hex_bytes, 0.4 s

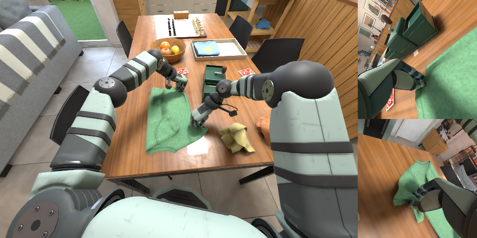R 90 507 317, 0 100 -1, -92 0 -40, 7, tips 13 28 105, 17 48 106, 4 49 105, -10 42 103. L 12 507 553, -1 100 5, -92 1 -39, 0, tips 12 -31 106, 18 -44 106, 3 -44 107, -10 -39 103. Base. Head 10 55. Camera 1271, 0 82 57, 100 0 0

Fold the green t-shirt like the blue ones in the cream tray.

80180C7FB800800800FFF7F985D8068017A67FB8007AE8068007EE806800800800800800800FEE8346DF7177EB8AD78880185C7C9800800800800800800800800
